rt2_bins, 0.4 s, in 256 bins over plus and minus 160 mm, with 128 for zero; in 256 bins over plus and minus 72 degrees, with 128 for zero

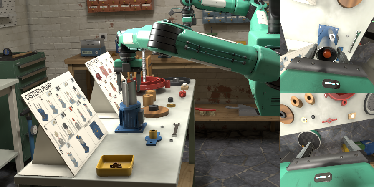R 431 -546 321, 0 0 -100, 0 -100 0, 110. L 642 19 176, 0 0 -100, -100 -1 0, 68. Base. Camera 294 1576 521, 19 -96 -23, -98 -18 -4

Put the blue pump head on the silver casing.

0 128 128 128 128 128 128 0 128 128 135 128 128 128 79 128 128 128
